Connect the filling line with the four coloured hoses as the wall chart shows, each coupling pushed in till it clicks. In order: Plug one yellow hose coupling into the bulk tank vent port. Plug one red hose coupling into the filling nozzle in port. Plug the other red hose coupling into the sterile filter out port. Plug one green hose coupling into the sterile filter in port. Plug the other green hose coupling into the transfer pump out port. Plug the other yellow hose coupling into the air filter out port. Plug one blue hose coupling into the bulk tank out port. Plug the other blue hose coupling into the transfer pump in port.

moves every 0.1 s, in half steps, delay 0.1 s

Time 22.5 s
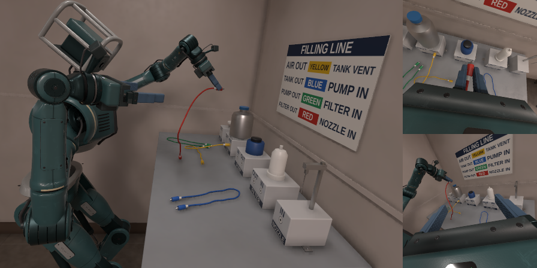C517 R470523408571507570569508428110e427594368 L525528517566574509513500401015e452520569

B500484500
B500481500
B500478500
B500475500
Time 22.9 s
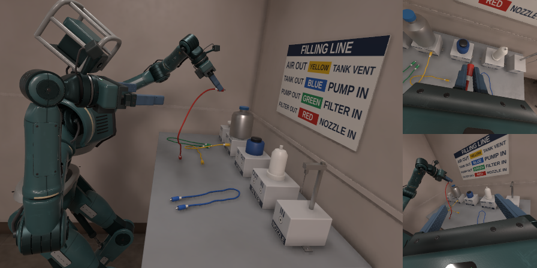C517 R471523401571507570569508428110e427594362 L526528510566574509513500401015e453520563

B500472501
B500470501
B500468500
B500466500
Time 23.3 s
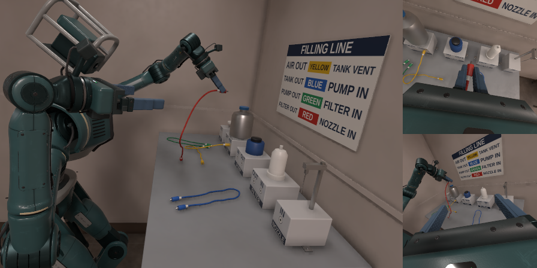C517 R472523389571507570569508428110e429594350 L527528497566574509513500401015e454520551

B499464500
B499462500
B500462500
B500462500
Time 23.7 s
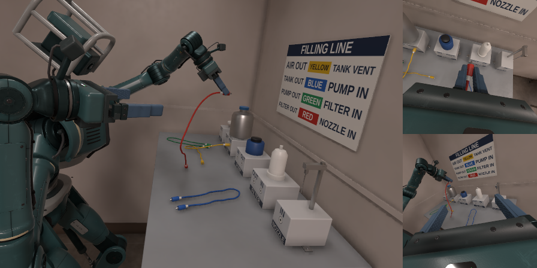C517 R474523375571507570569508428110e431594334 L529528484566574509513500401015e456520536

B500461500
B500461500
B500462500
B500463500
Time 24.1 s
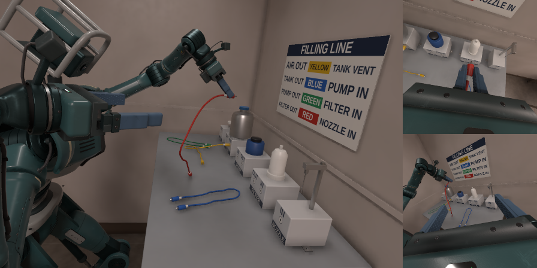C517 R476523356571507570569508428110e433594318 L531528464566574509513500401015e458520519

B500464501
B500466501
B500468500
B500470500
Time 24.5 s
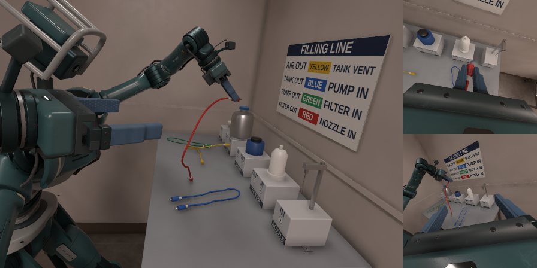C517 R478523343571507570570508429110e435594302 L533528451566574509514500401015e460520503

B500473500
B500475500
B500478500
B500481500
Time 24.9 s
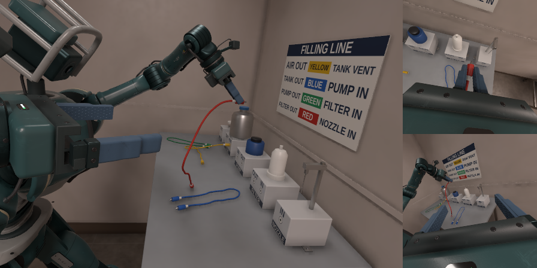C517 R480523329571507570570508429110e437594290 L534528438566574509514500401015e461520491

B500485500
B500488500
B500492500
B500496500
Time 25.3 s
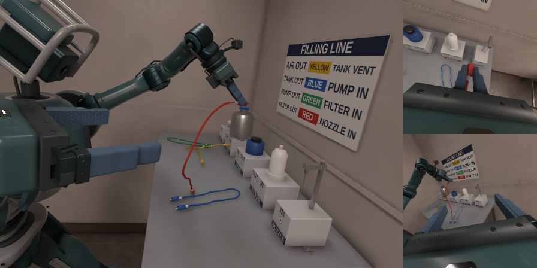C517 R480523323571507570570508429110e437594283 L535528432566574509514500401015e462520484

hold
hold
hold
hold
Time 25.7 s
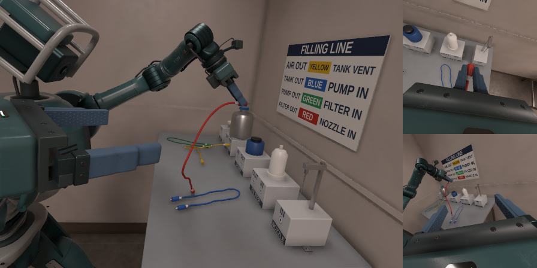C517 R481523323571507570570508429110e438594282 L535528431566574509514500401015e462520483

L505520493
L512544487
L520572480
L527588474
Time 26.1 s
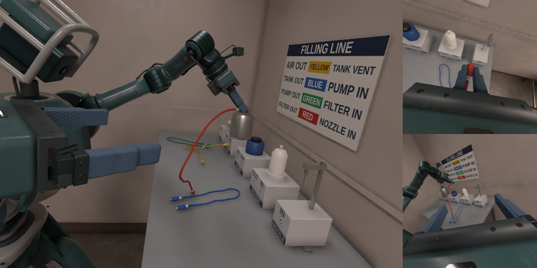C517 R481523323571507570570508429110e438594282 L537534429566574509514500401015e464522483

L529598472
L529602470
L527602470
L529600470
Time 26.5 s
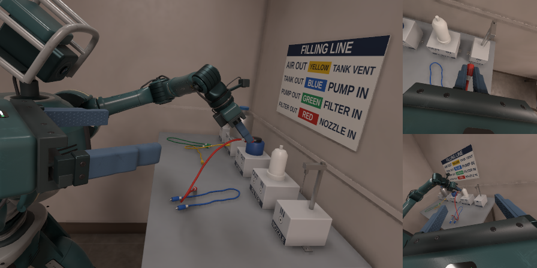C517 R481523323571507570570508429110e438594282 L543556423566575509514500401015e469531481

L529600470
L529602472
L529602472
L529600470
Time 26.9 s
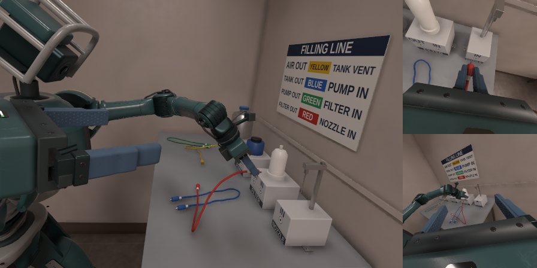C517 R481523323571507570570508429110e438594282 L550578417566575509514500401015e473542476

L529598472
L532596475
L537588482
L539576490
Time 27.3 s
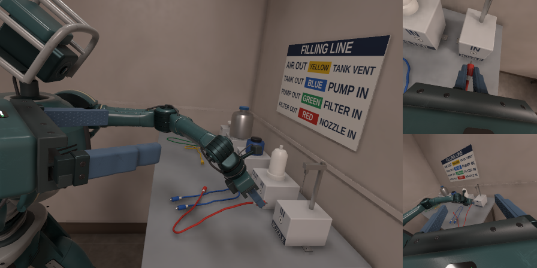C517 R481523323571507570570508429110e438594282 L556600411566575509513500401015e476553468

L534554497
L529534500
L516516501
hold
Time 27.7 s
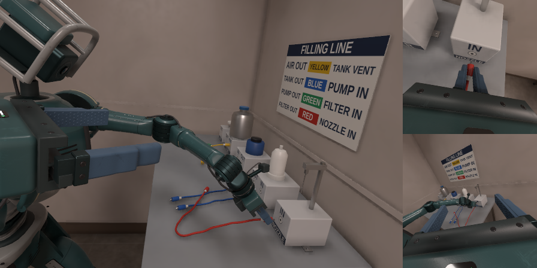C517 R481523323571507570570508429110e438594282 L563611410566575509513500401015e476561460

hold
L500498502
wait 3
L500498502
hold
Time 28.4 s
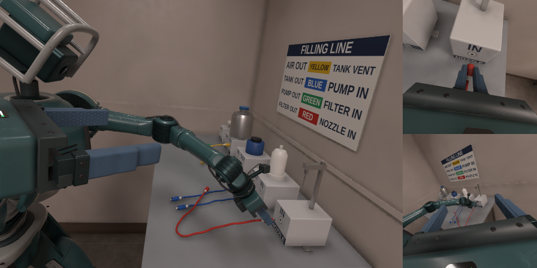C517 R481523323571507570570508429110e438594282 L563611410566574509513500401015e476561460

hold
hold
L511500502
L519498504498502502500
L519498502
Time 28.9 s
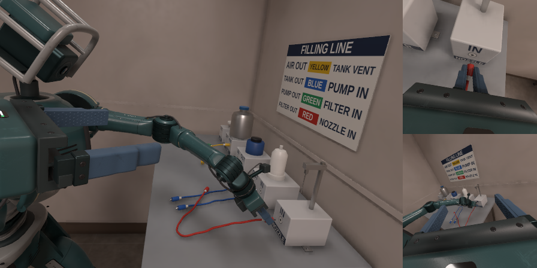C517 R481523323571507570570508429110e438594282 L564610411566574509513500401015e476561460

L516498501
L515500501
L515500501
L519498502
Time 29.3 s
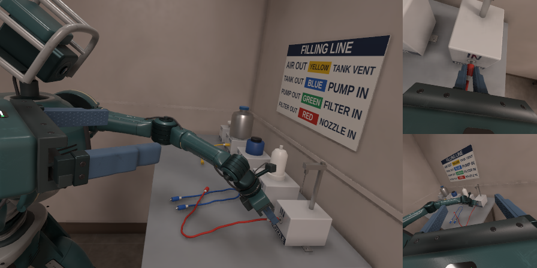C517 R480523323571507570570508429110e438594282 L568610411565575508513500401015e476562456

L521498502
L521498502
L521498502
L517498503
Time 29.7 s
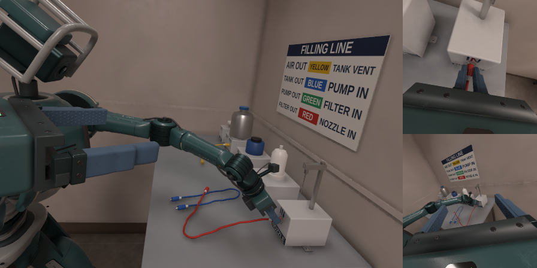C517 R480523323571507570570508429110e438594282 L569610412564576508513500401015e476562453

L513498502
L506498501
L498498500
L496498499
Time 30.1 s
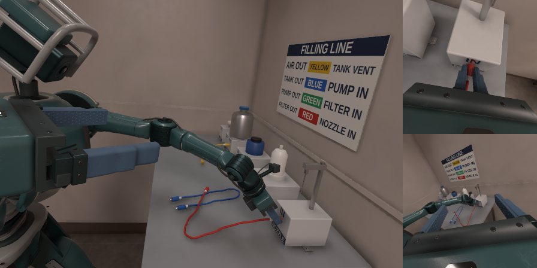C517 R480523323571507570570508429110e438594282 L570610412564576508513500401015e476562453

hold
hold
hold
L496498499500500500519
hold
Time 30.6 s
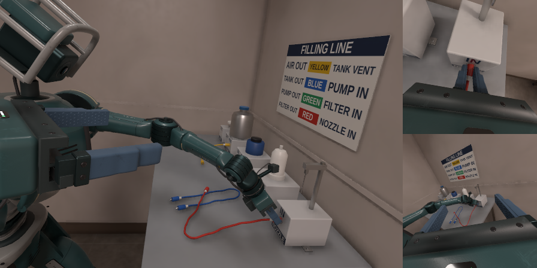C517 R481523323571507570570508429110e438594282 L570611412566575508512500401015e476562455

hold
hold
hold
hold
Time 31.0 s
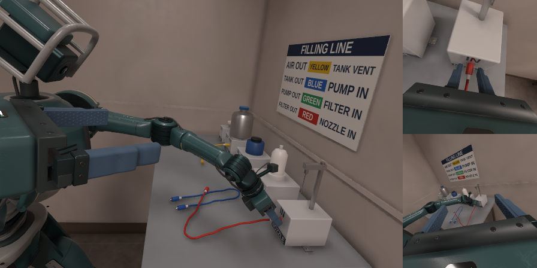C517 R481523323571507570570508429110e438594282 L569610411566575508512500401034e476562455

hold
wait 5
L490486500500492500500
L476470505502482500500
L463460518502474500500
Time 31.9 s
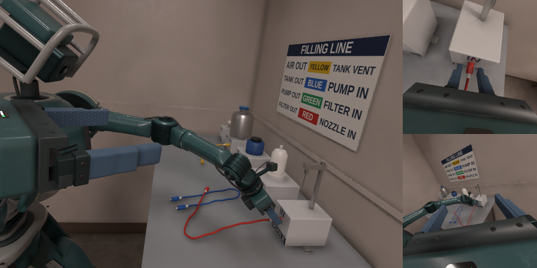C517 R481523323571507570570508429110e438594282 L568608412565575511517500401034e476561455

L451464532502468500500
L445474550500464500500
L439484563500462500500
L437494572502462500500
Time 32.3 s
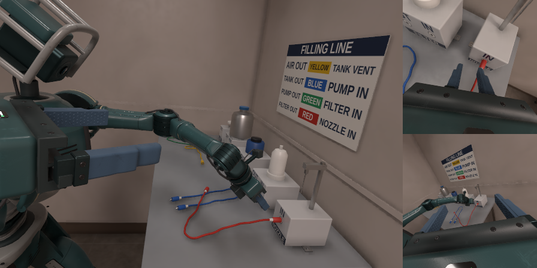C517 R481523323571507570570508429110e438594282 L559602418562574524536500407034e476556462

L436502578502462500500e494488552
L435504581502460500500
L433504581502460500500
L434506579500462500500
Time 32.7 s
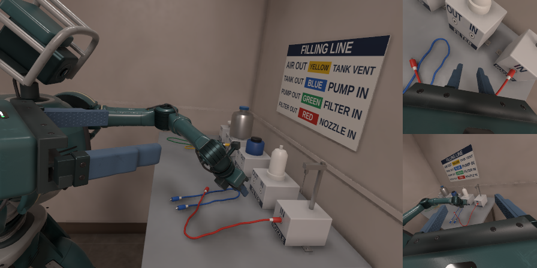C517 R481523323571507570570508429110e438594281 L543601436552573544564500423034e475554474

L434514579500462500500
L436520576502460502500e486502544
L436526574502460502500e487482535
L439532570500462500500e485474536
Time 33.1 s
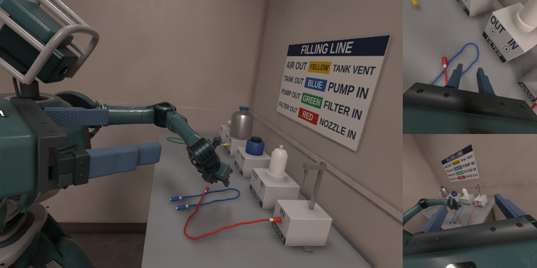C517 R481522323571507570570508429110e438594282 L529604453538573557583500444034e472554485

L445534562500466500500e487476527
L459528547500474500500e493478514
L473520530500482502500e494482509
L487510515e497490505
